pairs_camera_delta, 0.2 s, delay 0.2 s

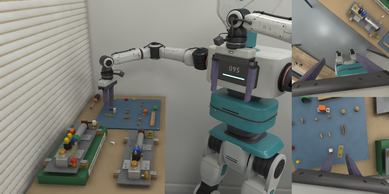R -208 51 1497, 1 93 37, -38 35 -86, 44. L 304 -16 953, 0 93 37, -65 -28 71, 128. Base. Camera 664, 0 -93 -37

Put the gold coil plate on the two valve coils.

R: position x=+0 y=+7 z=+3 rotation rx=-0.1 ry=-0.2 rz=-0.1 | L: position x=+0 y=+0 z=+0 | base forward=+0 left=+0 turn_left=+0.0
